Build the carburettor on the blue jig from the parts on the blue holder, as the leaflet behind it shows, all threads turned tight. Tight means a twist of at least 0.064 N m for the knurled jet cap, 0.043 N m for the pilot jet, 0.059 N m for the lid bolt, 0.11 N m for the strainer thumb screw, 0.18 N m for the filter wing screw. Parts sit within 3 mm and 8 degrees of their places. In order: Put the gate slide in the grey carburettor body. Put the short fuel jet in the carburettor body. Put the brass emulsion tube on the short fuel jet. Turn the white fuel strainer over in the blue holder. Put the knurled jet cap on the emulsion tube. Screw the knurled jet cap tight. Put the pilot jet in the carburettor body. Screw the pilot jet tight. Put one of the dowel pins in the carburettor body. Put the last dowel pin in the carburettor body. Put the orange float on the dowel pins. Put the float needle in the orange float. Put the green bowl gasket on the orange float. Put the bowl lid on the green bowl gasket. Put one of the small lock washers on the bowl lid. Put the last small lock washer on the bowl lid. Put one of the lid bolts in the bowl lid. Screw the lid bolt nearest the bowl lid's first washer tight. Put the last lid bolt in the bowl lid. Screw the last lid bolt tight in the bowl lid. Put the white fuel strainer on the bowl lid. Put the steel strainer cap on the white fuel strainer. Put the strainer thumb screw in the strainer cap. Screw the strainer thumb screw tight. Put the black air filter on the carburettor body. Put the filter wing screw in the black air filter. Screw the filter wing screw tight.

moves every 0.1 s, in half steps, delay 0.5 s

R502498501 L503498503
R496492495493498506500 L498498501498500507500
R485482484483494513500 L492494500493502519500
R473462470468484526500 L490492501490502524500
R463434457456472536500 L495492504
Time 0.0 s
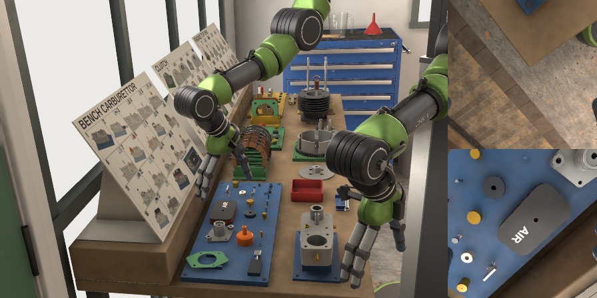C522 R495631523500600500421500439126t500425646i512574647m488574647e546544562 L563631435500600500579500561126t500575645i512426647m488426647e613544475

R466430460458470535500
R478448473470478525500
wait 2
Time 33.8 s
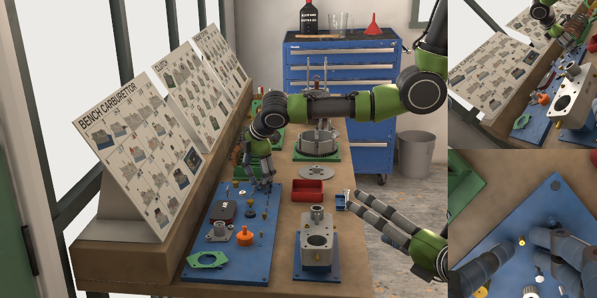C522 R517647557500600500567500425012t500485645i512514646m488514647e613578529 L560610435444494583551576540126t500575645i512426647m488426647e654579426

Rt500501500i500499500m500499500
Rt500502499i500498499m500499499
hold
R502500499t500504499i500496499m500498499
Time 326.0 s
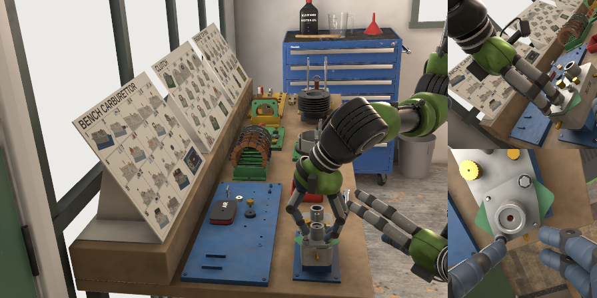C522 R539626455500600500591500458029t500477645i512523647m488523647e617578508 L560610435444494582551576540126t500575645i512426647m488426647e654579426

R528492519
R514482513
R494486487t500506499
R477496463t500504499
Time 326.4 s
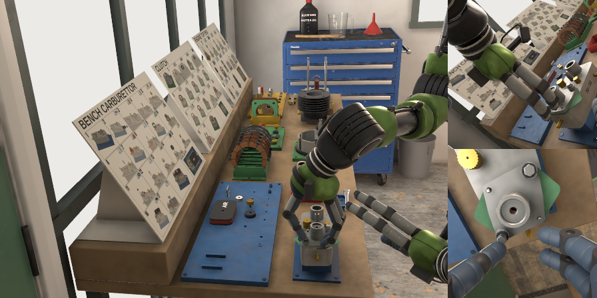C522 R538628455500600500591500458030t500476646i512523647m488523647e616578507 L560610435444494582551576540126t500575645i512426647m488426647e654579425

R480510466t500501500
R488516487
R500516515
R506508529
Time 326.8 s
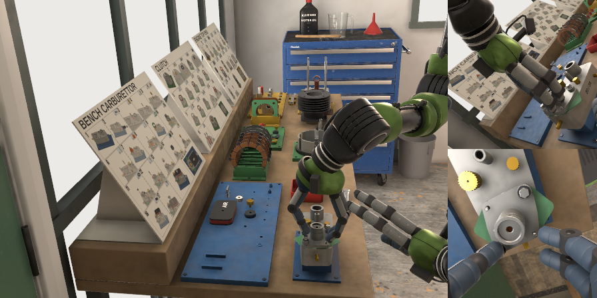C522 R541627458500600500591500458031t500474646i512523647m488523647e619579510 L560610435444494583551576540126t500575645i512426647m488426647e654579426

R520502527
R531500522
R528490519
R516482512
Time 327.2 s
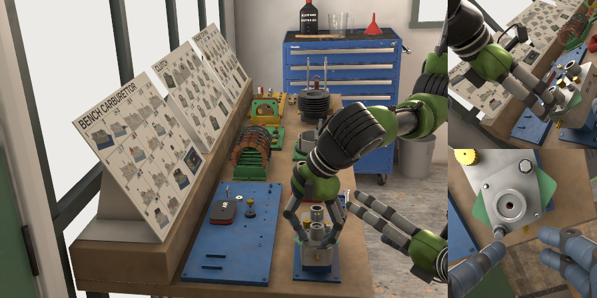C522 R538628454500600500591500458030t500476645i512523647m488523647e616577506 L560610435444494582551576540126t500575645i512426647m488426647e654579425

R494486485t500506499
R477496463t500504499
R479510464t500501500
R490516486
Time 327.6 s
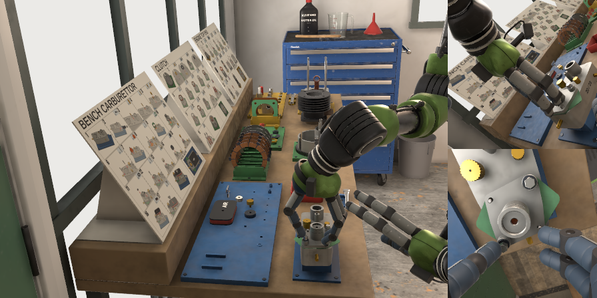C522 R539628457499600500591501458035t500471646i512523647m488523647e618578509 L560610435444494583551576540126t500575645i512426647m488426647e654579426

R500516515
R507508531t500499500
R520502527
R531500522
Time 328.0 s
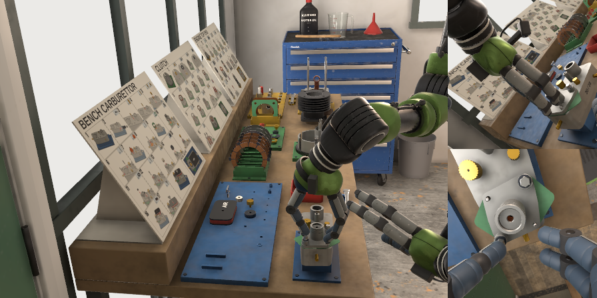C522 R539627455500600500591500458029t500477645i512523647m488523647e617578508 L560610435444494582551576540126t500575645i512426647m488426647e654579426

R528490517
R516482512t500505499
R494486485t500507499
R476494461
